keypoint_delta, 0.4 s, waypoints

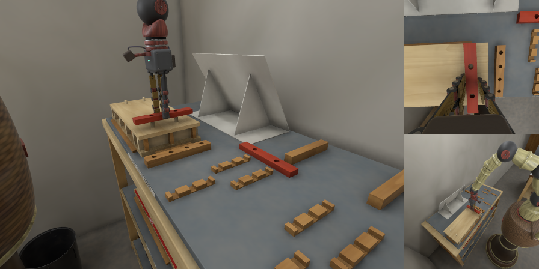R -128 190 657, 0 100 0, 52 0 -85, 29. Base. Camera 321, -1 38 92, 100 3 0

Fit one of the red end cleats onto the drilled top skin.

R500517500515500475485499524 B499499500
